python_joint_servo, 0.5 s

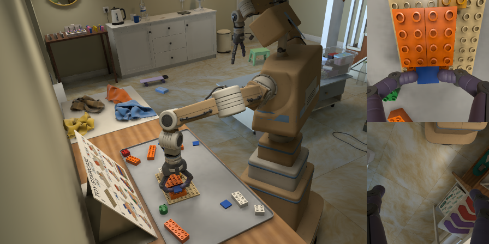R joints 154 22 -115 100 -84 53 69, 348 -213 272, 0 0 -100, 0 100 0, 126, tips 0 -74 146, 0 74 147. L joints 27 113 -48 90 -66 21 136, 186 666 35, 0 0 -100, -57 -82 0, 25, tips 0 21 130, 0 -21 130. Torso joints 354. Base. Camera -360 1306 814, 53 -69 -50, -82 -57 -8
right.servo_j([2.685, 0.384, -2.007, 1.747, -1.460, 0.926, 1.197])
right.gripper.move(0.126)
right.move_thumb(0.000, -0.074, 0.146)
right.move_index(0.000, 0.074, 0.147)
left.servo_j([0.464, 1.977, -0.830, 1.575, -1.156, 0.371, 2.378])
left.gripper.move(0.025)
left.move_thumb(0.000, 0.021, 0.130)
left.move_index(0.000, -0.021, 0.130)
torso.move(0.354)
base.move(0.000, 0.000, 0.000)

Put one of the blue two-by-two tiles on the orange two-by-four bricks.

left.servo_j([0.469, 1.970, -0.843, 1.576, -1.145, 0.363, 2.381])
left.gripper.move(0.010)
left.move_thumb(0.000, 0.006, 0.121)
left.move_index(0.000, 0.003, 0.116)
